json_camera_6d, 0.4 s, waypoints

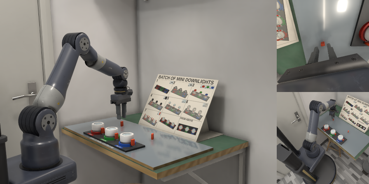R -88 127 1682, 3 99 15, -60 14 -79, 30. Base. Camera 453, -3 -99 -16
{"arm": {"position": [-0.088, 0.127, 1.682], "rotation": [0.802, 0.068, -0.593, -0.596, 0.138, -0.791], "gripper": 0.030}, "base": [0.000, 0.000, 0.000]}

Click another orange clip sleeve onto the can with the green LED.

{"arm": {"position": [-0.088, 0.157, 1.686], "rotation": [0.801, 0.068, -0.594, -0.597, 0.140, -0.790], "gripper": 0.030}, "base": [0.000, 0.000, 0.000]}
